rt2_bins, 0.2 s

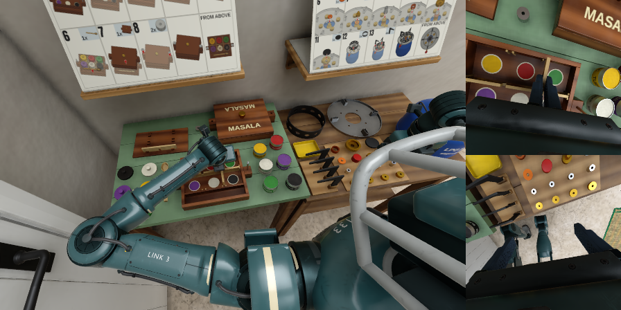R 320 -201 153, 0 0 -100, 0 -100 0, 110. L 419 305 61, 41 -3 -91, 12 -99 9, 5. Base. Camera 33 263 686, 54 -1 -84, -6 -100 -3

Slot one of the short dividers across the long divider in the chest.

0 128 128 128 128 128 128 0 128 128 125 125 130 127 255 128 128 128
